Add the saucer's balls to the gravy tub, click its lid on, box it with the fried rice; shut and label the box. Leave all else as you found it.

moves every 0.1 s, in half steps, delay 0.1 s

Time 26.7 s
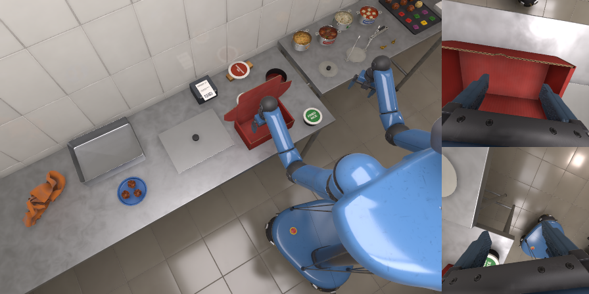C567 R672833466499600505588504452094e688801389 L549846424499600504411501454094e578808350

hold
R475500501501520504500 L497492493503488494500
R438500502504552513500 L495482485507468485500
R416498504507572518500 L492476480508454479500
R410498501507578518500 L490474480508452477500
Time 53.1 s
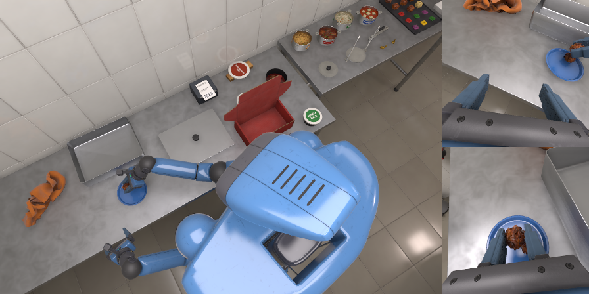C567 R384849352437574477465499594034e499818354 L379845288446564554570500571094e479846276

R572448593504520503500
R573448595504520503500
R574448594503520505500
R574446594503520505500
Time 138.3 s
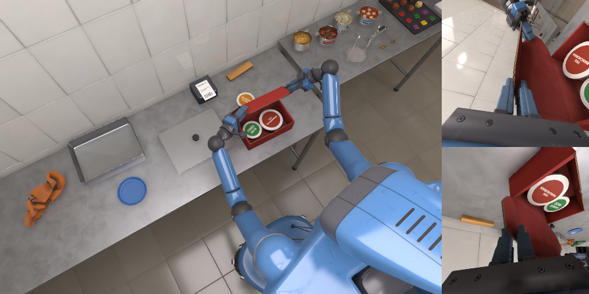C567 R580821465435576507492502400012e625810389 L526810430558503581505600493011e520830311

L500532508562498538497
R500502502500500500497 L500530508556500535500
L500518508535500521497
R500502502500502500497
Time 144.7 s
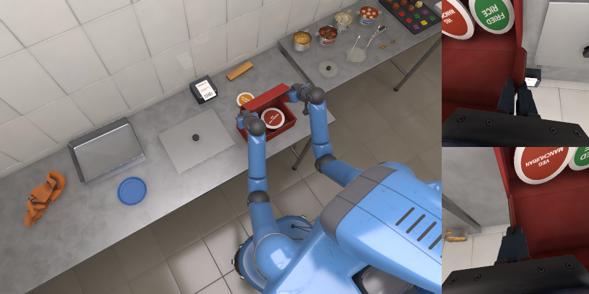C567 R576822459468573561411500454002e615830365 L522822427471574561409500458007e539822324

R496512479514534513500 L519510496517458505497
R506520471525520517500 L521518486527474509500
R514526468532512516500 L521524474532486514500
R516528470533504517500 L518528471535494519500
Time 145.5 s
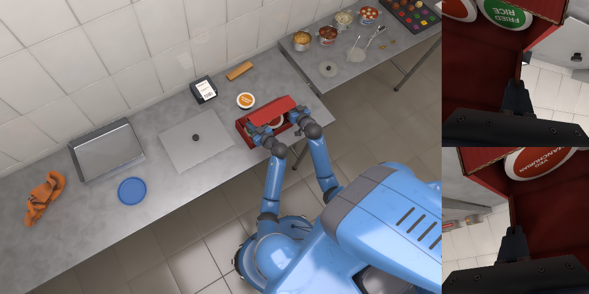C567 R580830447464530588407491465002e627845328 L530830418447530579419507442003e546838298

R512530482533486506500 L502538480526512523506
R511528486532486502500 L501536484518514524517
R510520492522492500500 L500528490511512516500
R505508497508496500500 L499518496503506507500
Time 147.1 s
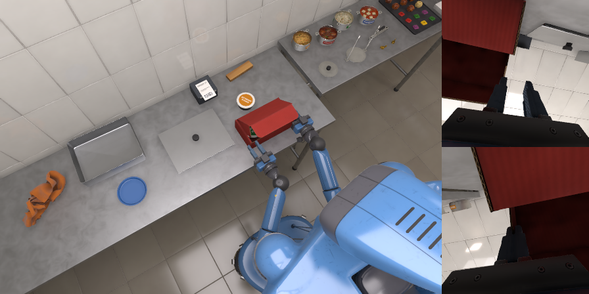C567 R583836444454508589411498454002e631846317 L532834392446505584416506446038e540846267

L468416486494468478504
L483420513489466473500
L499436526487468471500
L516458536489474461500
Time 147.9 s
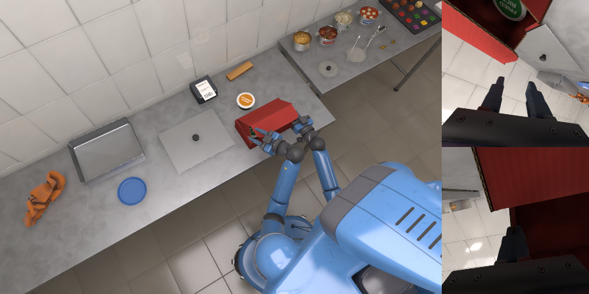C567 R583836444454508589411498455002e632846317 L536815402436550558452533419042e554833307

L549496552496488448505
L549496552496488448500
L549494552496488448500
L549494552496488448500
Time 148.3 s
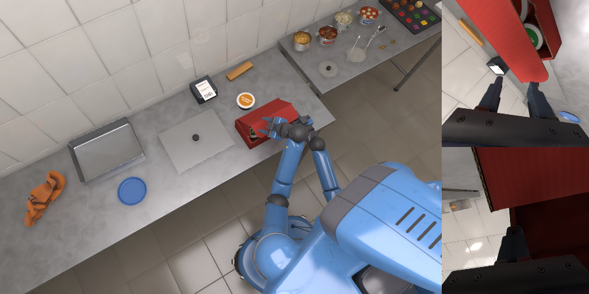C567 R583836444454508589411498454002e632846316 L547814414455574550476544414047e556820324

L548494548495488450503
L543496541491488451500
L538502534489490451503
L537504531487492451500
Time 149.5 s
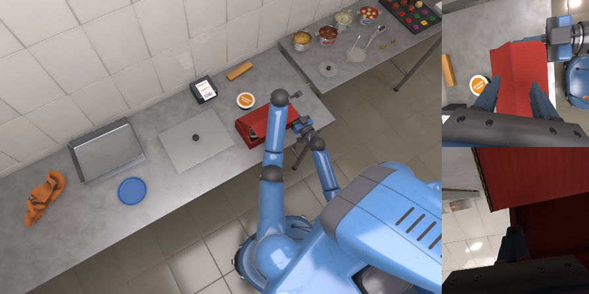C567 R583836444454507589411498454002e632846317 L566814429516594530523526406056e548797342

hold
hold
hold
L500502502
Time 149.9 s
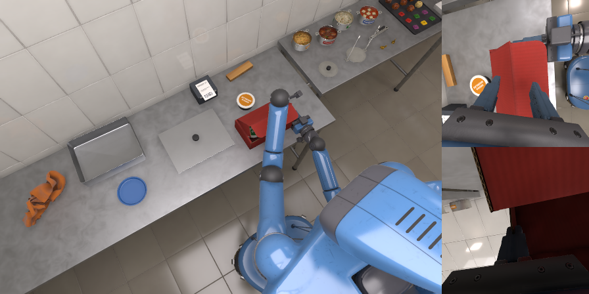C567 R583836444454507589411498454002e632846317 L566814430516594531523527406056e548797342

hold
hold
hold
R500500502500500500490 L502516498500498500500
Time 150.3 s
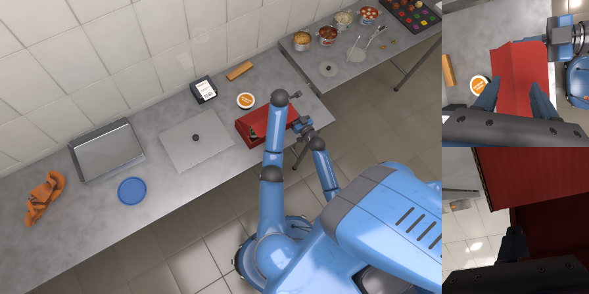C567 R583836444454507589411498454002e632846317 L566814430516594531523527406056e548797342

L503530496
L503536494500498500500
L503536494
L503536494500498500500
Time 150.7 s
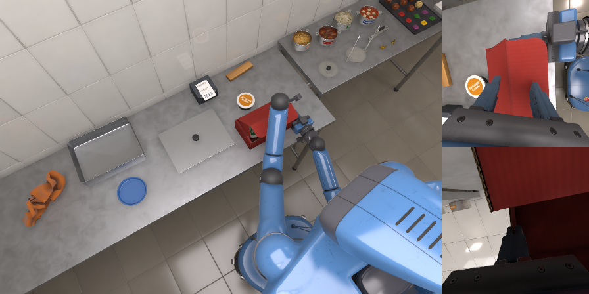C567 R583836444454508588411497454002e632846317 L566821429515594531524527407056e548801340

R500502502500502500518 L503532494
L503520496
hold
R502500502 L500508500
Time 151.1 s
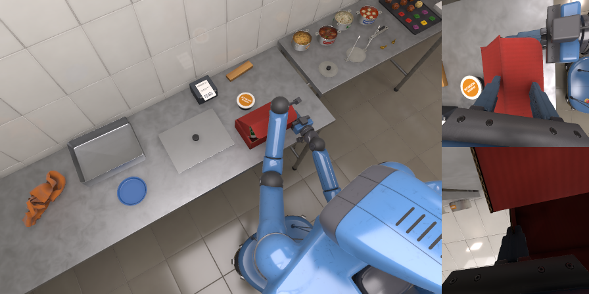C567 R583836444454507589411497454003e632846316 L567825428515594531525527407055e548804338

hold
hold
R501496496
R510498480500498500500
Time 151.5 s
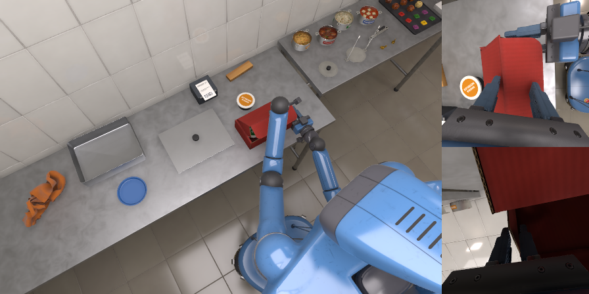C567 R583836444455507589411498455019e632846316 L567825428515594531525526407056e549804338

R524502460
R540502453
R552502461498498500500
R564500486
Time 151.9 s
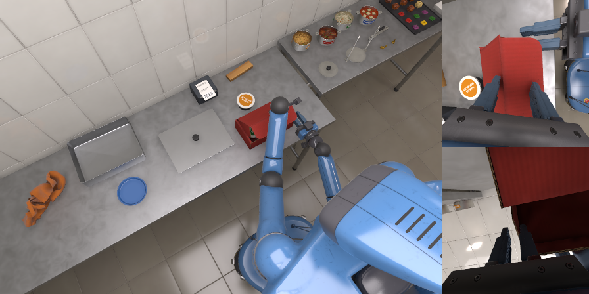C567 R591836435453508588412498453020e634846306 L567825428515594531525526407055e548804338

R565496510496496499497
R530494536483486495500
R491496555466476487500
R473496566458474486500
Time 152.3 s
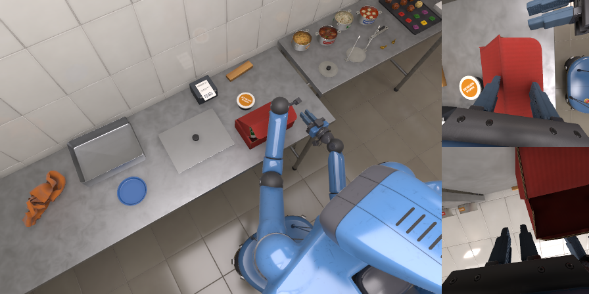C567 R598835441445521581417495445018e632846318 L567825428515594531525527407056e548804338

R466494569456472485492
R463492568458472486500
R463490564458472486500
R462492560458470486500
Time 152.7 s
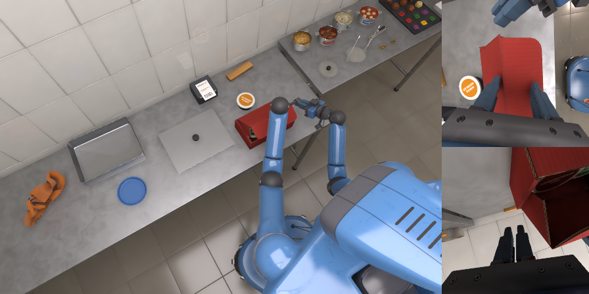C567 R590834457434549557429483432010e631839351 L567826428515594531525526407056e548804338

R459494555458470486497
R450500547458472486500
R440506539460474486500
R420518525466476487500
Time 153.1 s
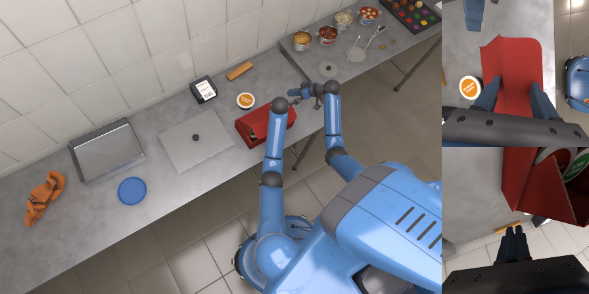C567 R579834467431569523442466426004e626821379 L567825428515594531525526407056e548804338

R408530511470478488495
R414538502473482491500
R427540498479486492500
R452548493487492495500
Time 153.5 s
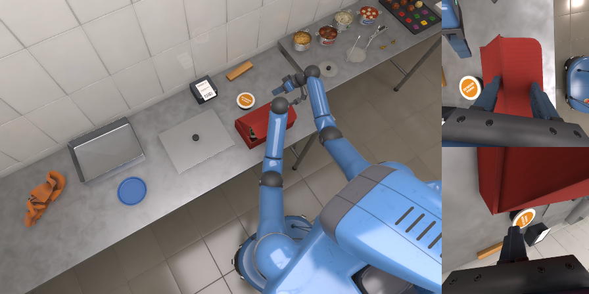C567 R561841469435576498450455426000e616803392 L567825428515594531525526407056e548804338

R480556490
R498550489498500500500
R507532487 L500500500502500500500
R508514491 L500506502517500507500
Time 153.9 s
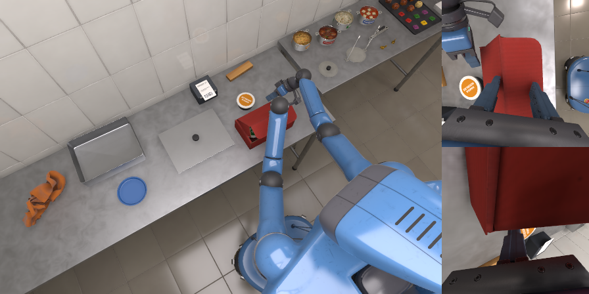C567 R559851466435576494451453427000e614803392 L567825428515594531525527407056e548804338

L500514502535500519497
L500518502546500527500
L497518504548500527500
L497522507546500525500
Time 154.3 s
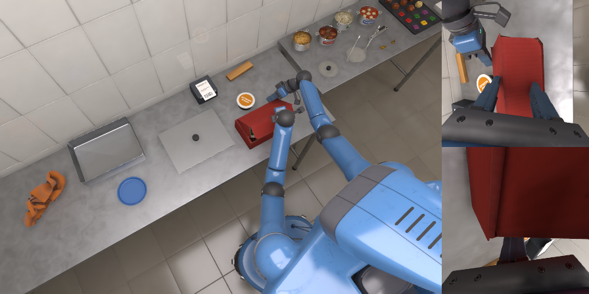C567 R559851466435576495451453426000e615804391 L566828429500582558518557420053e552818326

L494524511544500525500
L496526509533500519500
L499524504518500512500
L500524498507500505500
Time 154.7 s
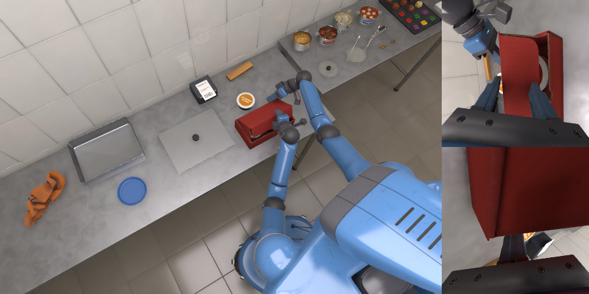C567 R559851466435576495451453426000e615804391 L566833430491565575509576436054e553827315

L501526496
L503526494
L503526493500500500509
L504522491498500500500
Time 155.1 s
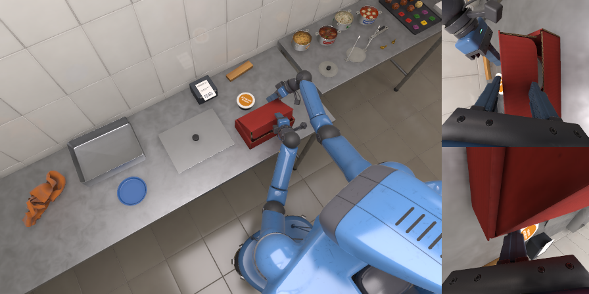C567 R559851466435576495451453427000e615804391 L567837428490564576509577437054e553830312

L503520486492500500500
L500520480476500497500
L493522470458500494500
L492514476464500495500
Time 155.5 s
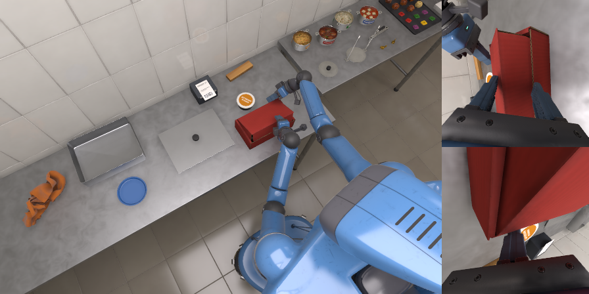C567 R559851466435576495451453427000e615804391 L567841424492576564510565425063e553828315

L496506489482500499500
L499502496
hold
hold
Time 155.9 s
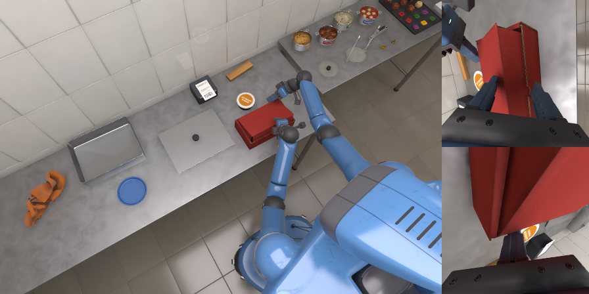C567 R559852466435576495451453427000e615804391 L566842422492581558511559420063e553826317

hold
R498498500
hold
hold
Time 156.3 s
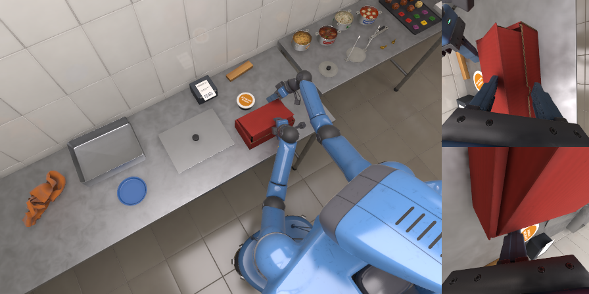C567 R559851466435576495451453427000e615804391 L566842422492581558511559420063e552826317

L500518498
L500534498500502500500
L500542500
L500540502
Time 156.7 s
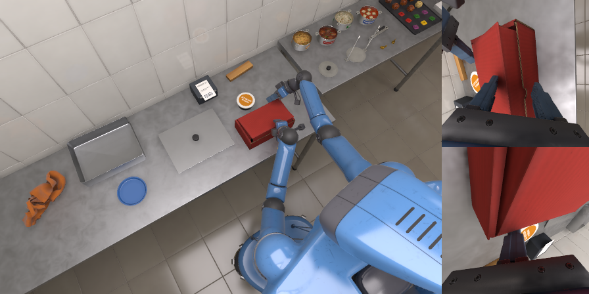C567 R559851466435576495451453427000e615804391 L566847422493581559510559420063e552828315

L500536500
L500528500
L500522500
L500516500
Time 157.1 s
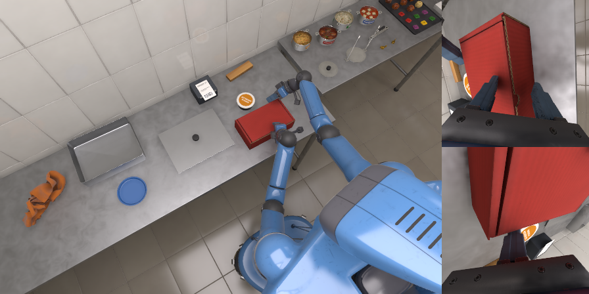C567 R559851466435576495451453427000e615804391 L566854422493581559510559420063e551829313

hold
hold
L500504500
hold
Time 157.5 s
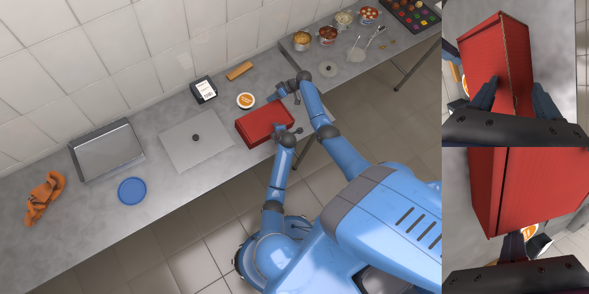C567 R559851466435576495451453427000e615804391 L566854422493580559510559420063e551829313

R498498502 L500502500
R497482507 L503488493
R494460511 L509466485
R497440507 L512440480
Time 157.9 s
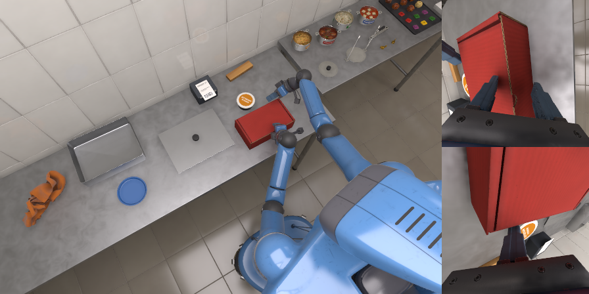C567 R558847467435576495451453427000e614802392 L567851421493581558510559420063e552829313

R500428500500502500500 L508426477502500500496
R505434485491516504500 L483430484506496503500
R508450469478532510500 L448444496511490504491
R513468454465548514500 L415470510519486508500
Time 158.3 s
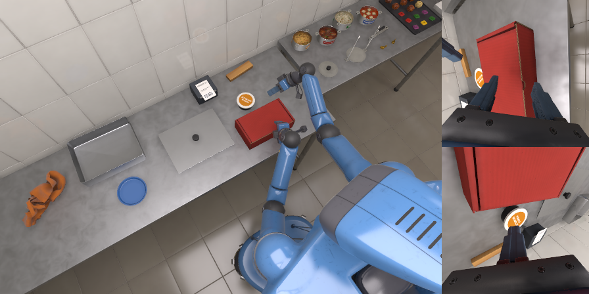C567 R559833465432574498444446437000e615807390 L563837417490578562512563423063e552829313

R517480442458560518500 L394490520523484508486
R518486436453566520500 L386498523523484508500
R518484436453566520500 L384494523524484511495
R520484437453566520500 L386494523524482511500
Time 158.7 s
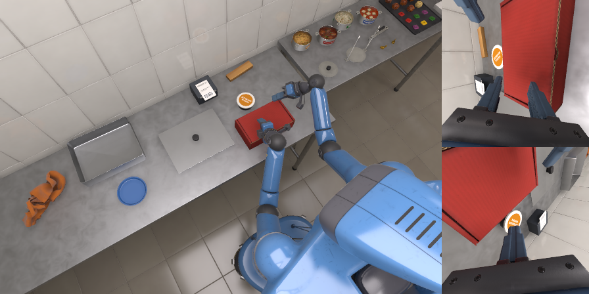C567 R563829452425565510434426488000e621824375 L538835422477565572515576437044e544833309

R522486437453566522500 L386496523525482509494
R522486439453564520500 L386496521523484508500
R522488439453564520500 L386496521522482510495
R522488439453566520500 L386496521524482511500
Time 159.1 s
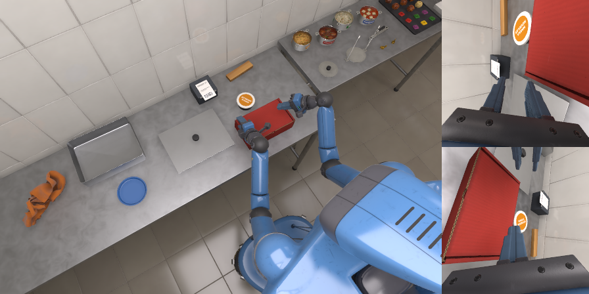C567 R568826438424560526454423544000e624836358 L513834427463550578517587453033e537834307

R524488437453566520500 L386496521525484509495
R524486437453566520500 L386494521525484509500
R524488439456566518500 L388494519525482509496
R523490443458560518500 L401496518521484508500
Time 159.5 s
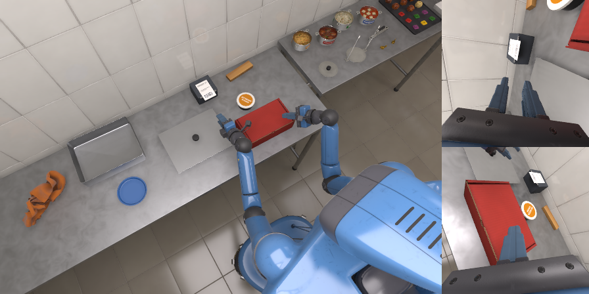C567 R573823425433561542497441581000e626842343 L488833432450532580516595472024e531833308

R521492453462552515500 L422496514517488507500
R513496472478530508500 L458496508
R504500491493510503500
hold
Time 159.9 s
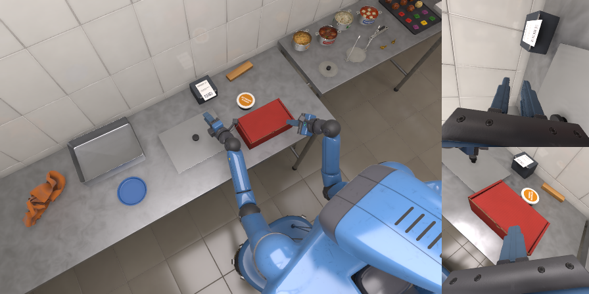C567 R576822418440564547523457587000e626843338 L477833434445524580514597480024e527831310

L502500500
hold
hold
hold
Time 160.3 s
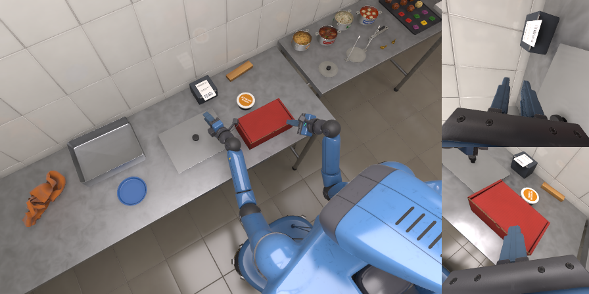C567 R576822418440564547522457587000e626843338 L477833434444524579514597480024e528831310

hold
L500498498
hold
hold
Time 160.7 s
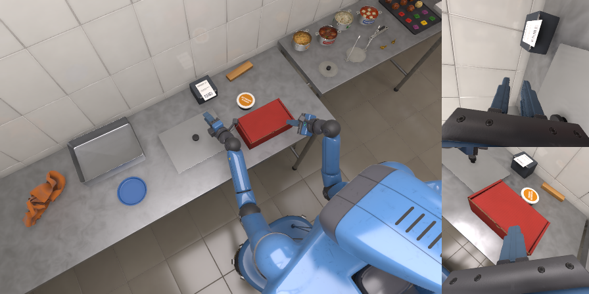C567 R576822418440564547522457587000e626843338 L477833434444524579514597480024e527831310

hold
L500500500 B502500499
B508498495
B516496490
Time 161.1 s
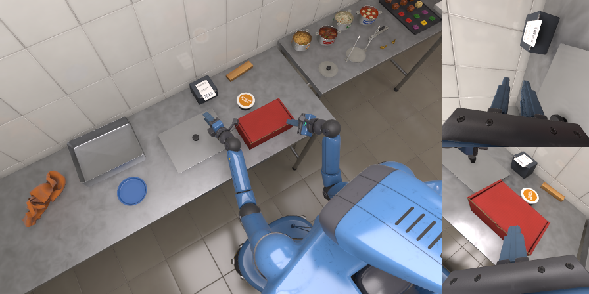C567 R577822419440564548523456587000e626843339 L478832435445524580514597480024e527831312

B523494486
B527494483
B528493482
B527493483
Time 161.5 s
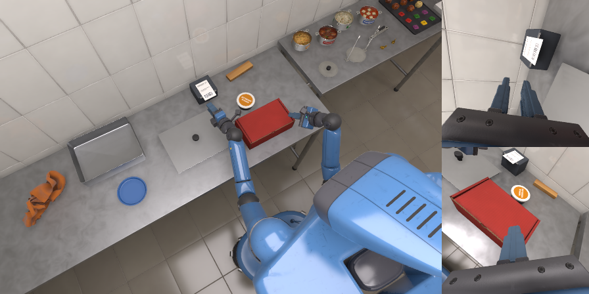C567 R581823431442564551527457586000e626843348 L483833453449525582513597479024e526831326

B522494486
B516496489
L501496494502500500500 B508498494
hold
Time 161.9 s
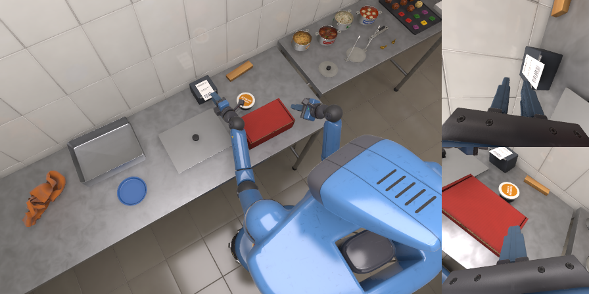C567 R584823440444564552530457585000e626843355 L487833464452524584512597479024e526831336

R501496494500500500500
hold
R500498500
hold
